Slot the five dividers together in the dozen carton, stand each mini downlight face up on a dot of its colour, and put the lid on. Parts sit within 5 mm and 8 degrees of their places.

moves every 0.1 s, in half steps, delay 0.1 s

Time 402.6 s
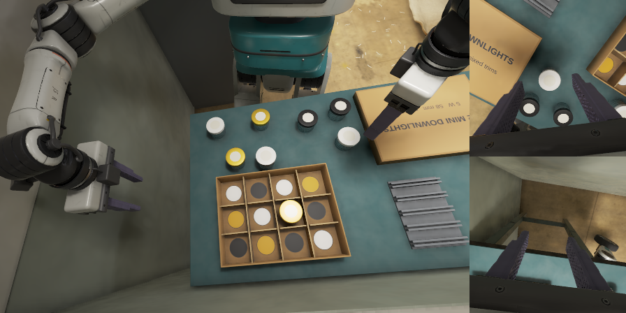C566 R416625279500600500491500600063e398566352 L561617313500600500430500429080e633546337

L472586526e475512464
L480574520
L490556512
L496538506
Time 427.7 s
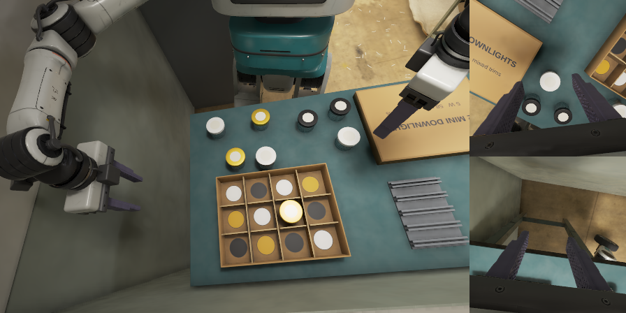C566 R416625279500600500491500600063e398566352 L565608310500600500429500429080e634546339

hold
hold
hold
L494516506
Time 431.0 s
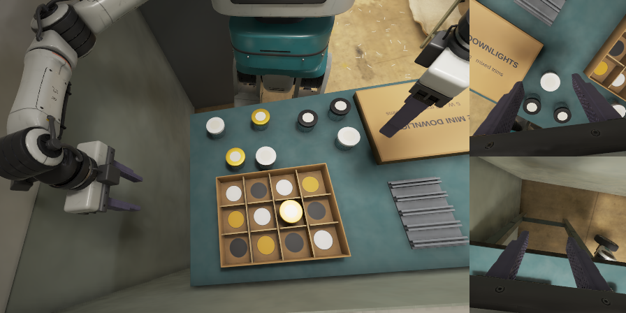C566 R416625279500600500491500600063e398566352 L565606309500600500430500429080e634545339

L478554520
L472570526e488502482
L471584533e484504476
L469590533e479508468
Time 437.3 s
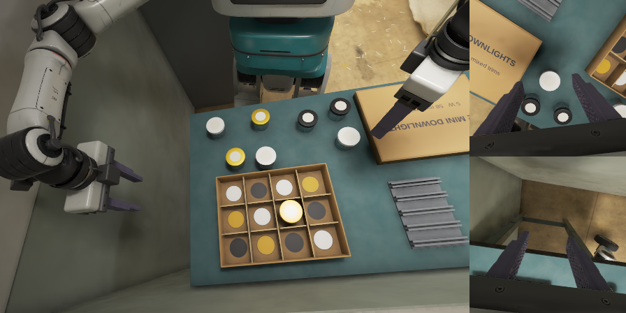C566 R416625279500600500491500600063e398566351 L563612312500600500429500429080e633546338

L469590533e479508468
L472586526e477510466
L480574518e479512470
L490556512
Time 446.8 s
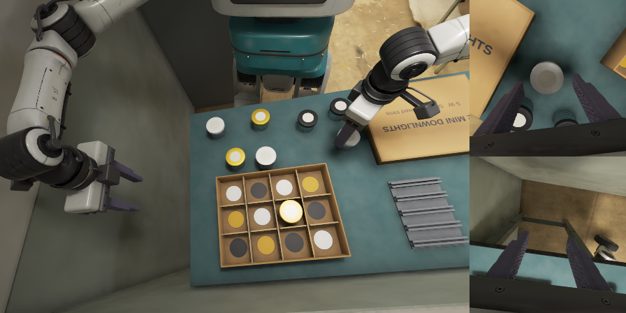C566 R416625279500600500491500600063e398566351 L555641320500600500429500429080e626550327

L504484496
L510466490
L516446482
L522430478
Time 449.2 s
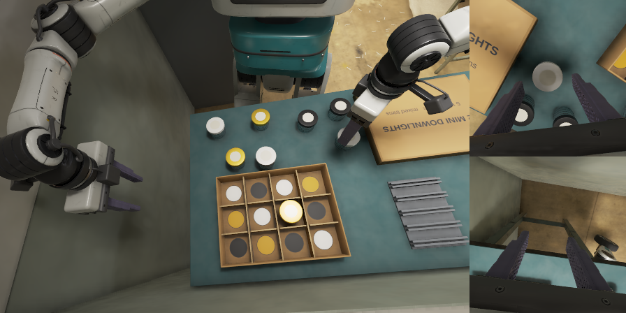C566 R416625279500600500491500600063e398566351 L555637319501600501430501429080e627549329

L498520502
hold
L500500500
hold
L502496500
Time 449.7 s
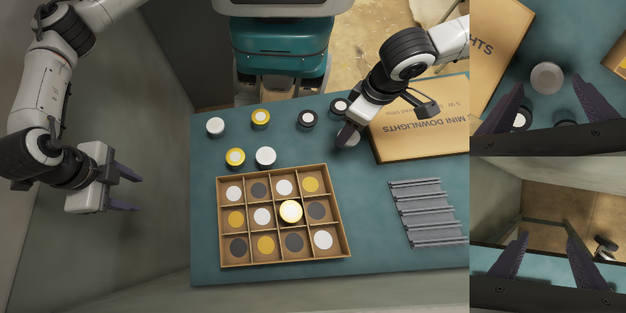C566 R416625279500600500491500600063e398566351 L555641320500600500430501429080e626551327

L504484496
L510468490
L516448484
L522430478
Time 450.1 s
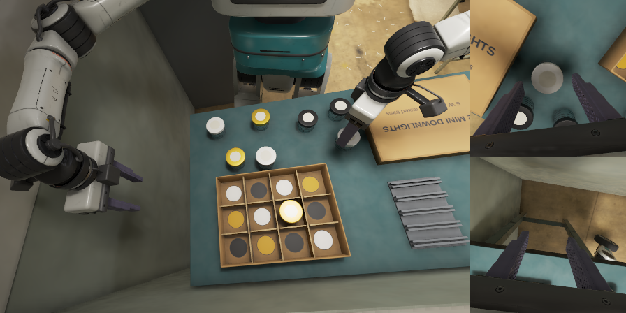C566 R416625279500600500491500600063e398566352 L556637319500600500430500429080e628550329

L526414474
L530406471500500500500
L528412474
L524426476
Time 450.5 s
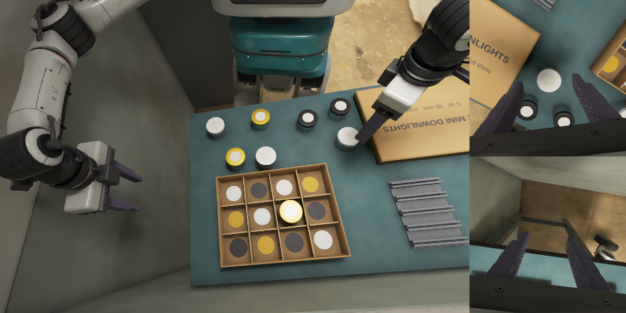C566 R416625279500600500491500600063e398566352 L561619313500600500430500429080e633548336

L518446482e504484512
L512464488
L506482494
L502494498
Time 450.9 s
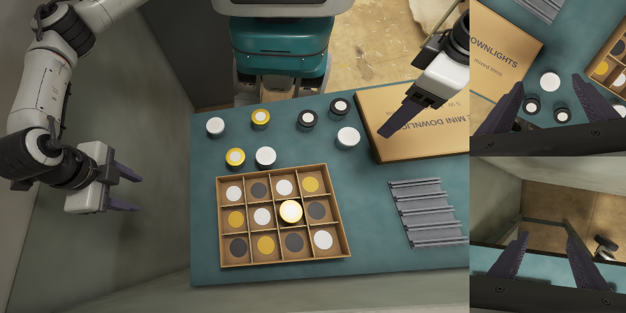C566 R416625279500600500491500600063e398566352 L565607310500600500430500429080e634546339

hold
hold
L494516506
L486534512
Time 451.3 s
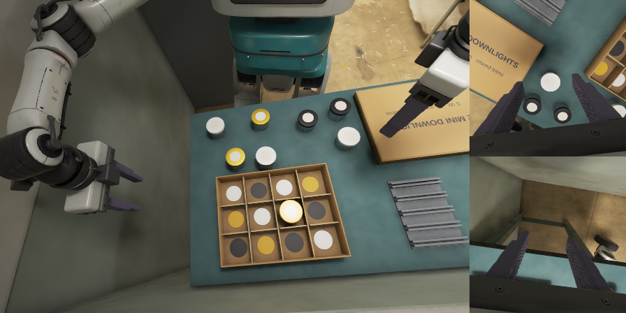C566 R416625279500600500491500600063e398566352 L566606309500600500430500429080e634546339

L478554520
L472570526
L469584533e486510474
L469592533e479508468
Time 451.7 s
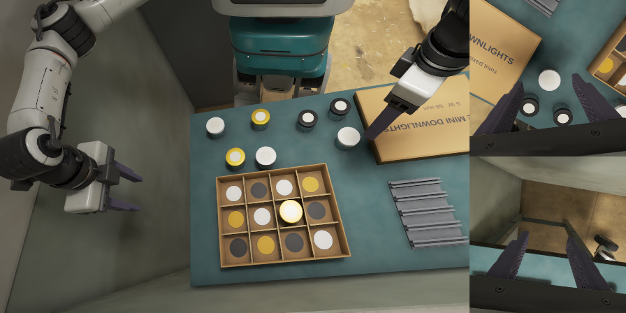C566 R416625279500600500491500600063e398566352 L561617313500600500430500429080e633547336

L474586526e477510468
L480574518
L488556510
L494538506
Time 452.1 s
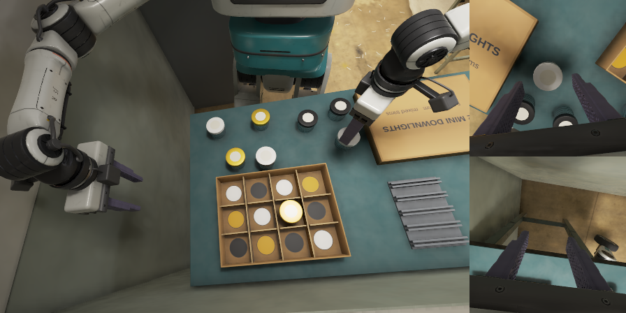C566 R416625279500600500491500600063e398566351 L556636319501600500430501429080e627549329

L498518502
L500506500
hold
hold
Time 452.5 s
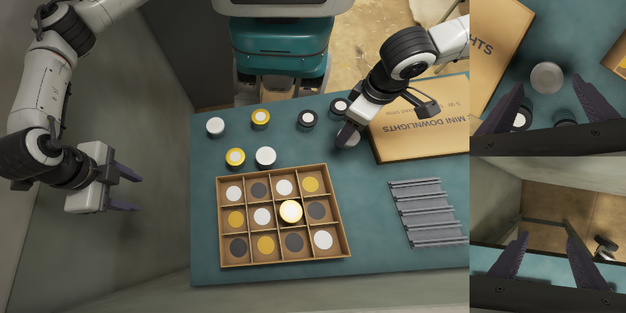C566 R416625279500600500491500600063e398566351 L555641320500600500430500429080e626551327

L504484496
L510466490
L518446484
L522430480
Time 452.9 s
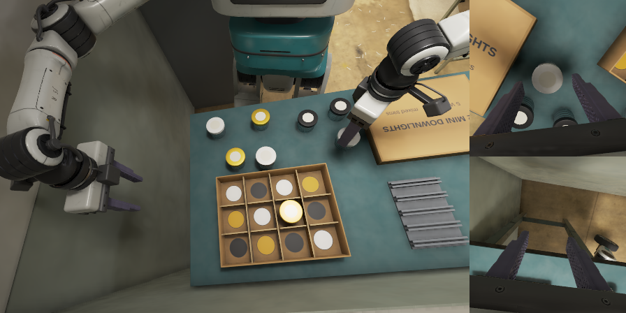C566 R416625279500600500491500600063e398566351 L556636318500600500430500429080e628551329

L526414474e525482536
L529406469e521480534
L528412474e514484526
L524426478e506486516
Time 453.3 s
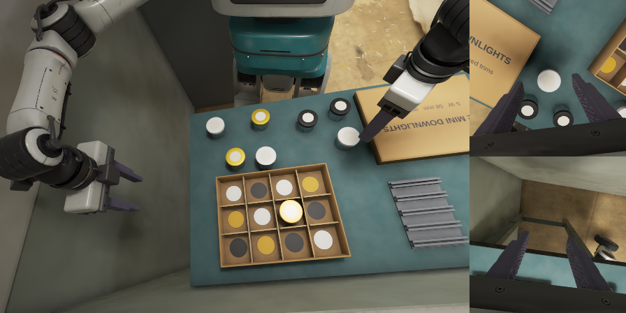C566 R416625279500600500491500600063e398566351 L562617313499600500430499429080e633548337

L518446482
L512464488
L506482494
hold
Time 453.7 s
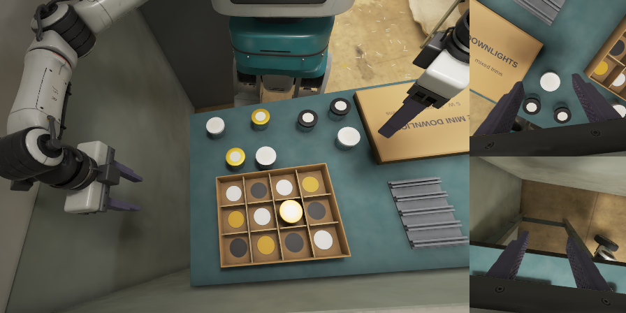C566 R416625279500600500491500600063e398566352 L566606309500600500430500429080e634546339

L500500500498500500500
hold
hold
L494514506
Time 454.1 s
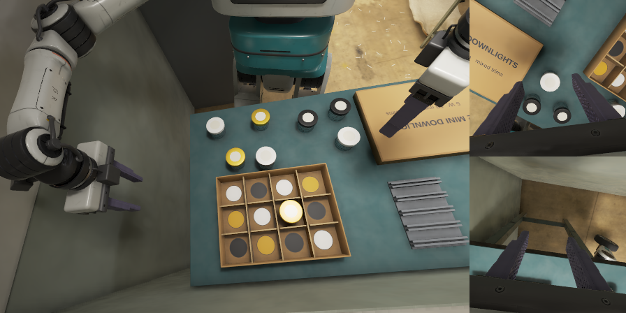C566 R416625279500600500491500600063e398566352 L566606309500600499430499429080e634546340

L486532512
L478554520
L472572526
L471586531e484502476
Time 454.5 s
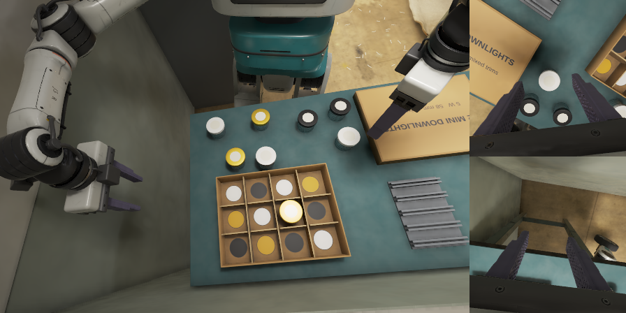C566 R416625279500600500491500600063e398566352 L562615313500600499430500429080e634547338

L469590533e477504468
L472584528
L480574520
L490556510
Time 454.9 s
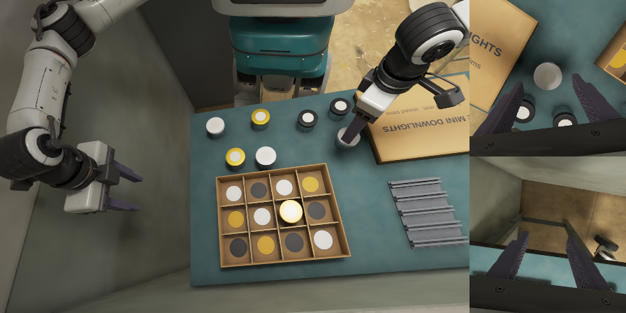C566 R416625279500600500491500600063e398566352 L556634319500600500430500429080e629548331

L496540504
L498520502
hold
hold
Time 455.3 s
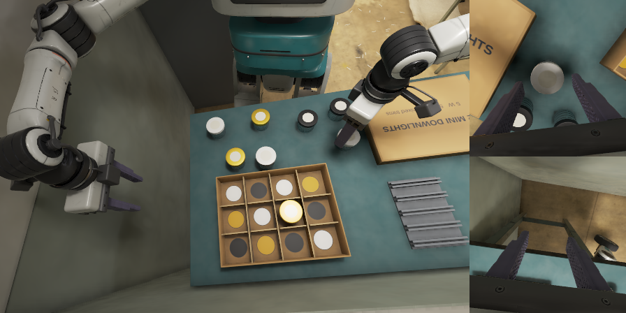C566 R416625279500600500491500600063e398566352 L555641320500600499430500429080e627551327

hold
hold
L504486494
L510468490
L516446484
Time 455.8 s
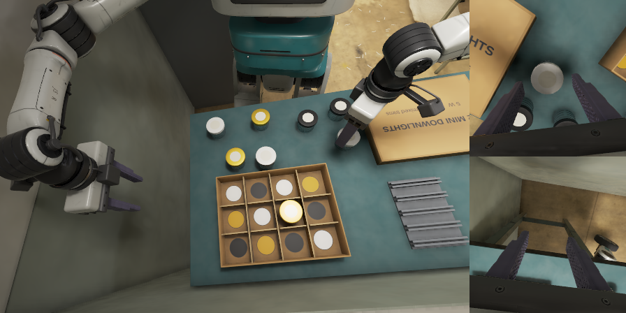C566 R416625279500600500491500600063e398566352 L556639319500600499430499429080e627551328

L522428478e521480534
L526414474
L530406471
L528412474502502498500
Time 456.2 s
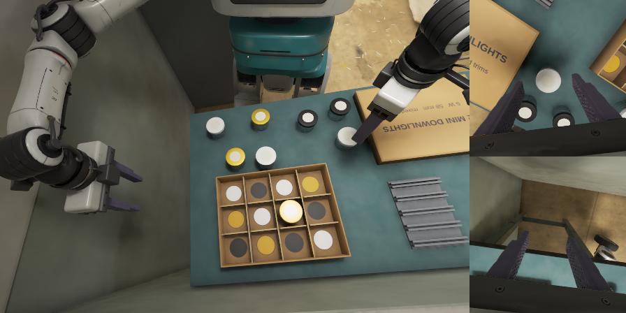C566 R416625279500600500491500600063e398566352 L560622314499600499430499429080e632548335

L524426478
L518446484
L512464490
L506482494
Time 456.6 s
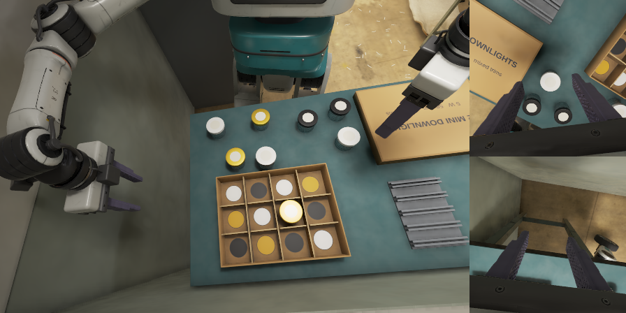C566 R416625279500600500491500600063e398566352 L565607310500600500429500429080e634546339

hold
hold
L500500500
L498502500
L494514506
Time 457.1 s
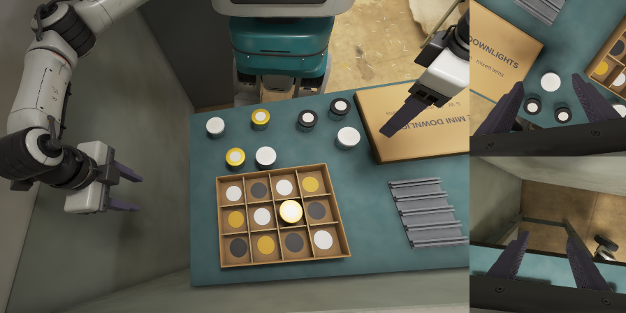C566 R416625279500600500491500600063e398566352 L566606309500600500429500429080e634546339

L488532512e498496498
L480554520
L472570526
L469584531
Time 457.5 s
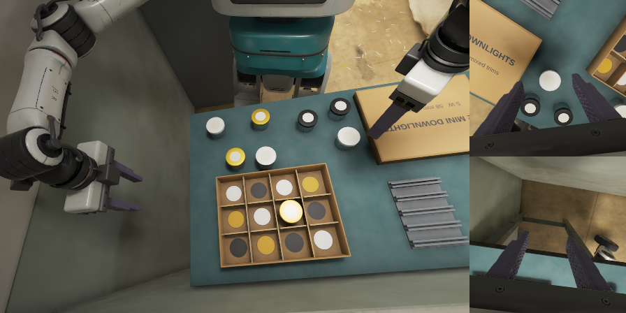C566 R416625279500600500491500600063e398566351 L562615313500600500429500429080e633546338

L467590531
L472586526
L480574520e479514470
L490556512e484510480
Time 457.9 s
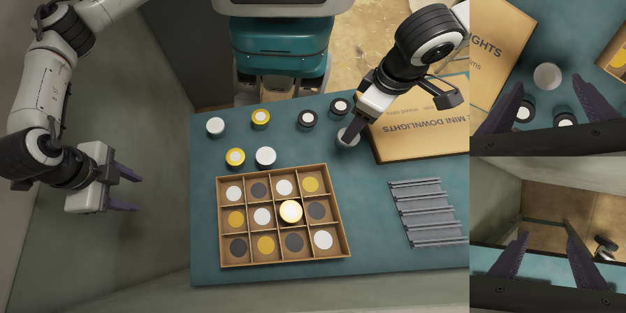C566 R416625279500600500491500600063e398566351 L556634319501600500429501429080e628549330

L496538506e496510490
L498520502e500506496
hold
hold
